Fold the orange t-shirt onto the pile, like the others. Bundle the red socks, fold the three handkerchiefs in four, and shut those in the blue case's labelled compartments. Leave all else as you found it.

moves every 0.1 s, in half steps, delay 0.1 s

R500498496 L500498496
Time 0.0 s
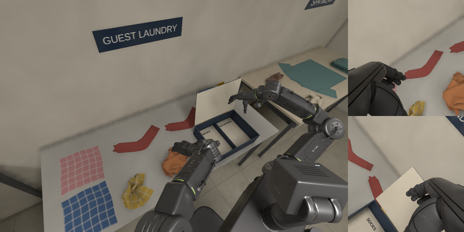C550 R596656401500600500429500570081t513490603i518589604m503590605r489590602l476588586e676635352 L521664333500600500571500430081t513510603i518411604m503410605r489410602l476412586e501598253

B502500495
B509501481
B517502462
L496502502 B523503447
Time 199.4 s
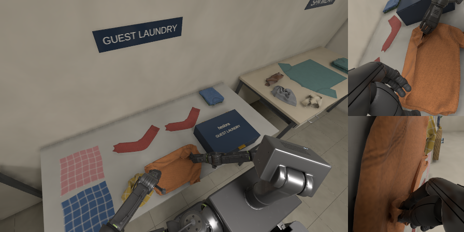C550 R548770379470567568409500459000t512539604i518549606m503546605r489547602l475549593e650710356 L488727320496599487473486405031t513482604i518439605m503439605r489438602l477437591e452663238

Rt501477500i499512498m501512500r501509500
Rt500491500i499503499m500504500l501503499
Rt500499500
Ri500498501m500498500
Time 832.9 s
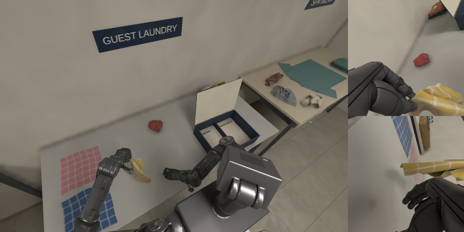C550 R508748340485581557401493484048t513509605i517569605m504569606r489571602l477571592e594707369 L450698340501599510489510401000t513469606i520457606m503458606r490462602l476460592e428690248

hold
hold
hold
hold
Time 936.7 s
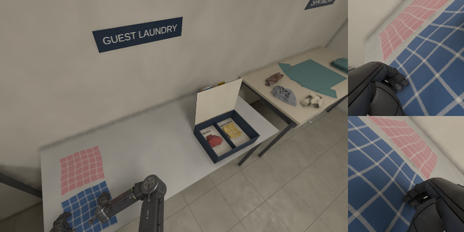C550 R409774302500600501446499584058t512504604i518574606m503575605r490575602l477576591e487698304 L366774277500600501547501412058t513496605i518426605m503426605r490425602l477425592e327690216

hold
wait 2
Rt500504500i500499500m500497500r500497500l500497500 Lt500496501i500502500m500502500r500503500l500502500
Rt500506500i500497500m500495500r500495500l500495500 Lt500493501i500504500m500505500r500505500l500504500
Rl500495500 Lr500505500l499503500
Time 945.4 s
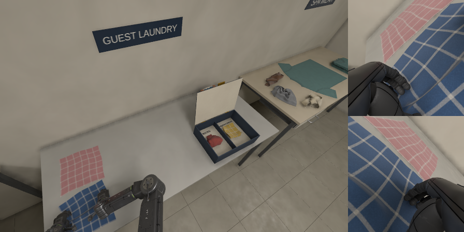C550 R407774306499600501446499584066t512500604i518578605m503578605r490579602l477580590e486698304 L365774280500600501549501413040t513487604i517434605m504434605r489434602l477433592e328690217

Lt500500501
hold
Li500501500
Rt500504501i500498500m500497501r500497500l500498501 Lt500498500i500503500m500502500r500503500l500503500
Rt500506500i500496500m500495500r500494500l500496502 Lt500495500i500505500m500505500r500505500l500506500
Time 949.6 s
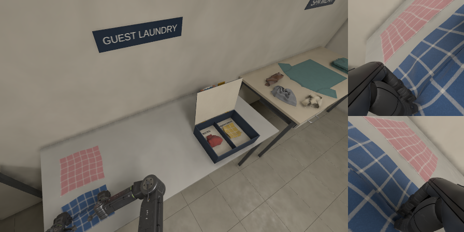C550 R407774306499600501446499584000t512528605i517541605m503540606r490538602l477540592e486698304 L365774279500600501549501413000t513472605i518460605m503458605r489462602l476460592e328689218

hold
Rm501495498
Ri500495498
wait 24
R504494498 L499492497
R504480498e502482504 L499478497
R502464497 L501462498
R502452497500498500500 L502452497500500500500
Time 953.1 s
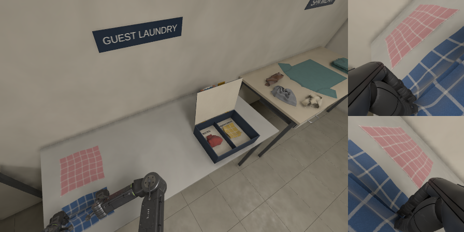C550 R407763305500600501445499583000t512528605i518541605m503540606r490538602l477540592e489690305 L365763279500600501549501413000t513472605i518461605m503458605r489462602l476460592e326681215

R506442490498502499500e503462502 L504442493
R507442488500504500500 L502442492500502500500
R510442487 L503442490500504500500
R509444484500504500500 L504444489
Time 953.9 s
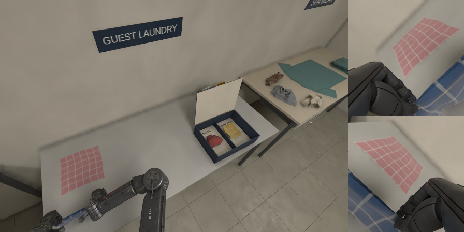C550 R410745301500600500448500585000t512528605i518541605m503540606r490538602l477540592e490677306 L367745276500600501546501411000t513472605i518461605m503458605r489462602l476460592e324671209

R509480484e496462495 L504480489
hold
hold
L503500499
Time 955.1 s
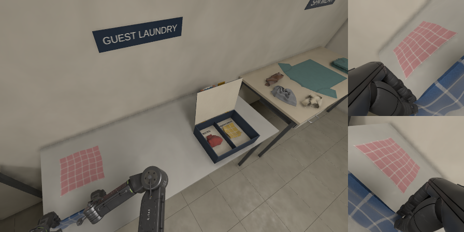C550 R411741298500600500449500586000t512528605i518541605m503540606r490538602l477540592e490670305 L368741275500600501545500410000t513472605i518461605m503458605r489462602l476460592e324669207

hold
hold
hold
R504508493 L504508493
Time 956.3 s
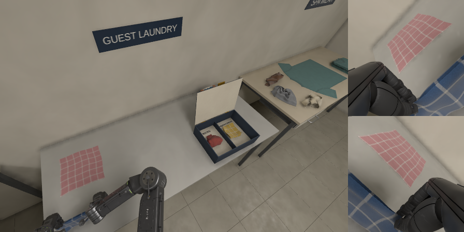C550 R411750298503600496449505586000t512528605i518541605m503540606r490538602l477540592e487675305 L368750274502600496545495411000t513472605i518461605m503458605r489462602l476460592e324673210

R482526536 L480524535497500498500
R481524537497500498500e481510501 L479524536497500498500e510508522
R479524536e479508500 L479526536
R481524537497500498500 L479524536497500498500
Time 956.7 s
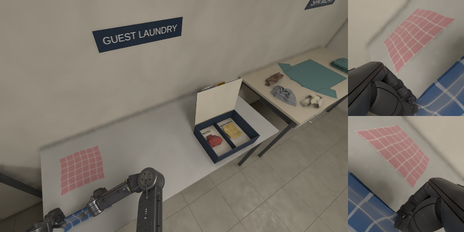C550 R408755304505600493450508586000t512528605i518541605m503540606r490538602l477540592e485677306 L364755280504600493544492411000t513472605i518461605m503458605r489462602l476460592e326675213

R481526537 L482524536
R482524536497500498500 L482524536497500498500
R482524536 L480526535497500498500
R482526536497500498500 L479524536497500498500
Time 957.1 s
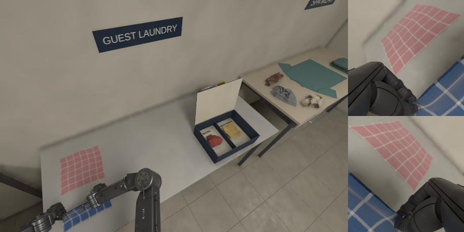C550 R404760312506599490450512586000t512528605i518541605m503540606r490538602l477540592e481680306 L360760288505599490544489411000t513472605i518461605m503458605r489462602l476460592e328678218

R481526537497500498500 L479524536e516512528
R480524535497500498500 L482524536498500499500
R483522534 L484522532497500498500
R484520528498500499500 L484520528
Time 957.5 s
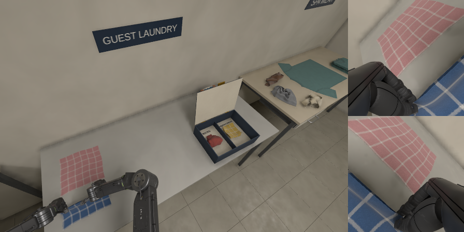C550 R400765318508599488450515585000t512528605i518541605m503540606r490538602l477540592e477683305 L357764295506599488544486411000t513472605i518461605m503458605r489462602l476460592e331680223

R489516523 L487516522
R492510514 L492510514
hold
hold
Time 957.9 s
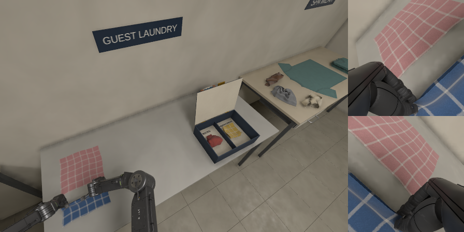C550 R398768322508599487450516585000t512528605i518541605m503540606r490538602l477540592e474685305 L355767298507599486544485411000t513472605i518461605m503458605r489462602l476460592e332682225

L501498498
hold
Lr500499500
R498498503503500502500t501509497i500501500m500502499r499506501l499504500 L498498503503500502500t501491497i500499500m500498500r500494501l499495501
R495498509507500504500t500497499i500513501m500513500r499516501l498514501 L495498509507500504500t500503499i500485503m500487501r499483501l498486501
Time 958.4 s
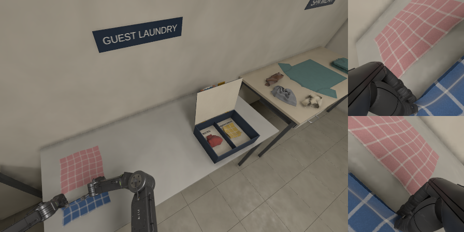C550 R398768322508599487450515585000t512528605i518541605m503541606r489539602l477540592e474685305 L354767299507599487544485411000t513472605i518460605m503458605r489461602l476460592e332682225

R492498514510500506500t500489499i500517500m500523501r499524501l499525500 L492498514510500506500t500511499i500479501m500482500r500481501l500476500
R491498516511500509500t500486500i499520500m501519500r500517500l500520500 L491498516513500505500t500514499i500478500m500485499r500481500l501481500
R493498517513500510500t500489500i500514499r501508499l501510499e496504500 L492498514515500506500t500511500i500484499m500489499r501490499l502489499
R494498515516500509500i500507500r501504499l502504499 L492500514517500507500t500505500i500493499m500495500r501494499l501495499e502510501
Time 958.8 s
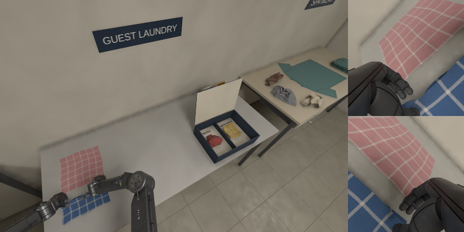C550 R396768326504600494449507586031t512518604i517560606m503561606r489560603l476562592e474686305 L353767302503600494544493411030t513483604i518439606m503440605r489440603l476438592e332683225

R496498511516500509500 L494500510516500509500l501498499
R495498509514500508500 L497498510514500508500
R497500505510500506500 L500500504510500506500
L499498502
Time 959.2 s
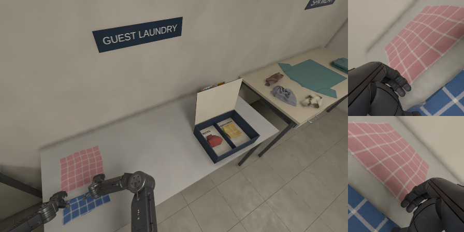C550 R395767328499600501449499586034t513516604i518562605m504562606r489563602l477564592e474687305 L352767304499600502544502410034t513484604i518437606m503438605r490438602l477436592e332684225

hold
hold
hold
R502486501t500498500i500503500m500503500r500503500l500503500 L499486502t500502500i500498500m500497500r500497500l500497500
R499472506t500493500i500507500m500507500r500508500l500505500 L497474505t500507500i500493500m500492500r500492500l500494500
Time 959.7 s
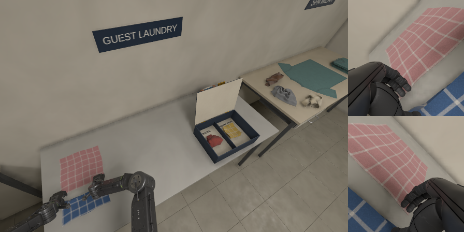C550 R395768328499600503449497586034t513516604i518562605m504562606r490563602l477564592e474687305 L351767304498600503544504410034t513484604i518437606m503438605r490437602l477436591e332685224

R496460511502500501500i500507500l500505500 L494460510502500501500m500493500
R492456514503500502500l500504500 L492456514
R491454520l500503500 L489454519503500502500l500497500
R487454527 L485454526e506474506
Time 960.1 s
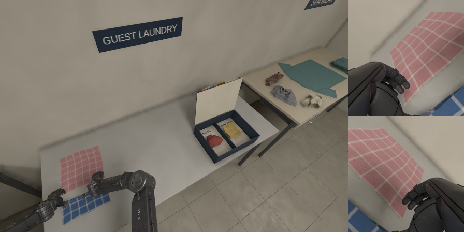C550 R394761330498600504449495586047t512510604i518569605m504569606r489570602l477570592e475683305 L350761307498600504544505410047t512491604i518431606m503431605r490430602l477430592e332681224

R483456534502498501500e488478497 L484458532e511478513
R481460537e483480497 L481460537502502501500e515478518
R480460542e480480495 L477462540
R480464542 L476462542
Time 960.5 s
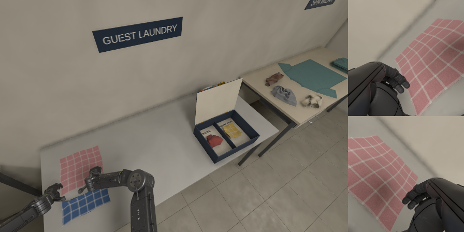C550 R391754336498600505449494586048t512509604i518570605m504569606r489571602l477572592e474680305 L347755312498600505544506410048t513491604i518431606m503430605r490430602l477428592e333678225

R479464541502498501500 L477466540502500501500
R481466537 L479468536
R483470534 L481472533503502502500
R488476528 L484474528
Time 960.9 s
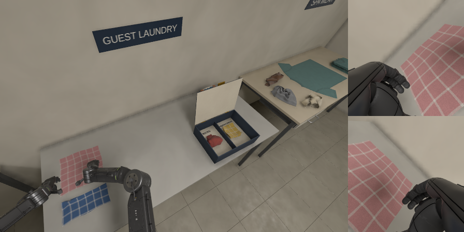C550 R388748343498600505448494585048t512509604i518570605m504569606r489571602l477572592e470678304 L343749319497600505544506410048t513491604i518431606m503430605r490430602l477428592e335676228

R493484517502500501500 L490484517
hold
R500496500
hold
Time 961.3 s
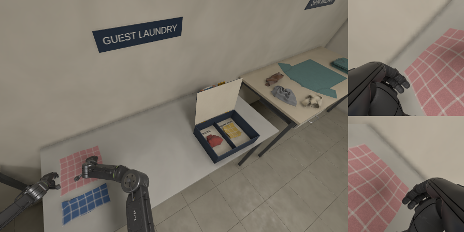C550 R386745348497600506448494585048t512509604i518570605m504569606r489571602l477572592e468678304 L341746323497600507543507410048t513491604i518431606m503430605r490430602l477428592e337676230

L502498497
hold
R500500496 L500498496
R499498495 L497498494 B501498500
R496498491 L496498491 B501496500
R494498490 L494498490 B502495500
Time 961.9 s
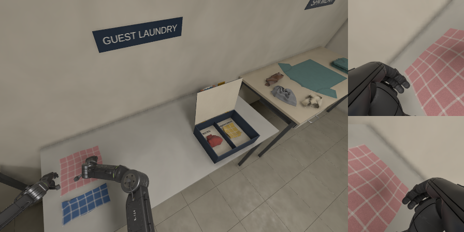C550 R386745347497600506448493585048t512509604i518570605m504569606r489571602l477572592e469678304 L340746323497600507543508410048t513491604i518431606m503430605r490430602l477428592e337675230

R494500487 L494498487 B502494500
R490500485 L488498484 B503492500
R488500481 L485500482 B503490500
R486498480 L486498480 B503489500
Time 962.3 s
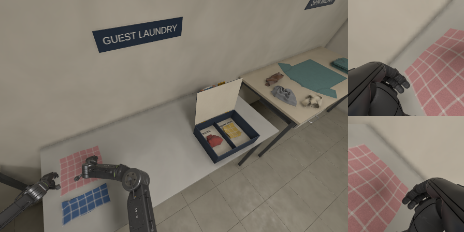C550 R386745348497600506448493585048t512509604i518570605m504569606r489571602l477572592e469678305 L341746323497600507543508410048t513491604i518431606m503430605r490430602l477428592e337675230

R485498478 L485498478 B504488500
R482498476 L482498476e488496484 B504487500
R480498475 L480500475e488496484 B505487500
R478498474 L478500474e488496481 B505486500
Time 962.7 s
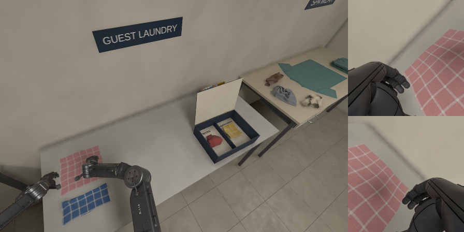C550 R386745348497600506448493585048t512509604i518570605m504569606r489571602l477572592e470678309 L341746324497600507543508410048t513491604i518431606m503430605r490430602l477428592e338675230

R478498471 L478498471e485498478 B505485500
R476498470 L478498471e485500478 B505484500
R477498468 L479496469e485500475 B505484500
R477498468 L477498468e486498476 B505484500
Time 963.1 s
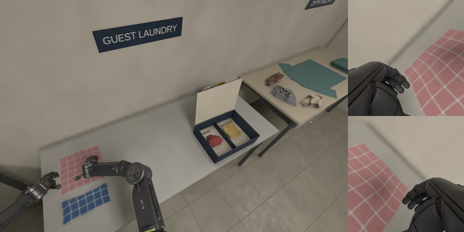C550 R386745348497600506448493585048t512509604i518570605m504569606r489571602l477572592e471678313 L341746324497600507543508410048t513491604i518431606m503430605r490430602l477428592e340674231

R476498470e472498488 L474500469 B505484500
R474498469 L474500469 B506483500
R476498470 L476498470 B506483500
R478500471 L478498471 B505484501
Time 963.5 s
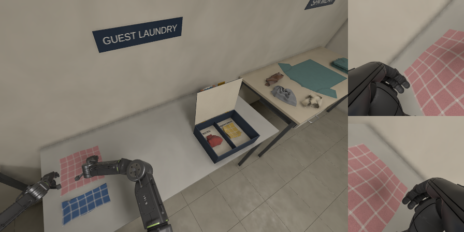C550 R386745348497600506448493585048t512509604i518570605m504569606r489571602l477572592e472678317 L341746324497600507543508410048t513491604i518431606m503430605r490430602l477428592e342673231

R479498472 L478498471 B505485500
R479498469 L478498471 B505485500
R479498472 L477498473 B505486500
R480500475 L480498475 B504487500
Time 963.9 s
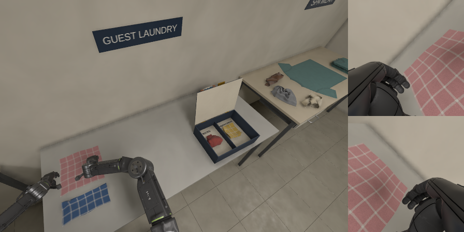C550 R387745348497600506448493585048t512509604i518570605m504569606r489571602l477572592e473678320 L341746324497600507543508410048t513491604i518431606m503430605r490430602l477428592e344673231

R482498476 L482498476 B504488500
R484498477 L485498478 B504488500
R486498480 L486498480 B504489500
R488498484 L488498484 B503491500
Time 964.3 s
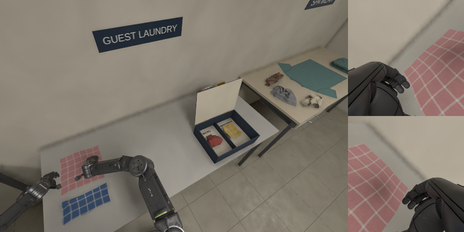C550 R387745348497600506448493585048t512509604i518570605m504569606r489571602l477572592e473679322 L342746324497600507543508410048t513491604i518431606m503430605r490430602l477428592e346673230

R492498486 L490498485 B502493500
R492498486 L492498486 B502494500
R494498487 L495498488 B502495500
L498498492
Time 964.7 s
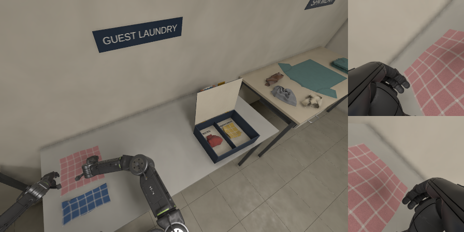C550 R387745348497600506448493585048t512509604i518570605m504569606r489571602l477572592e473679323 L341746324497600507543508410048t513491604i518431606m503430605r490430602l477428592e347673230

R500500496 L500500496 B500499500
R495498493e488500493 L495498493
R497498489e492494493 L497498489 B502500500
R502498489e498496496 L503498488 B504500500
